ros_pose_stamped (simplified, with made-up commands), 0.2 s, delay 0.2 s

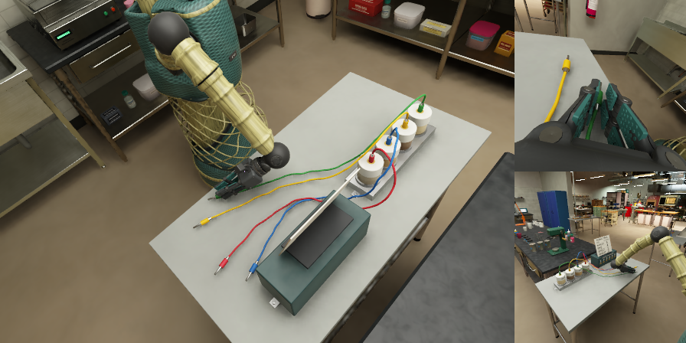R 579 -649 32, -64 -62 -46, -70 72 0, 14. Camera 1136 -1063 968, -41 45 -79, 85 51 -15
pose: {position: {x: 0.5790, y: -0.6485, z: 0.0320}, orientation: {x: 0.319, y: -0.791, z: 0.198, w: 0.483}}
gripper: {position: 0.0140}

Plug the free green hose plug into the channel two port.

pose: {position: {x: 0.5806, y: -0.6455, z: 0.0465}, orientation: {x: 0.340, y: -0.786, z: 0.207, w: 0.474}}
gripper: {position: 0.0003}
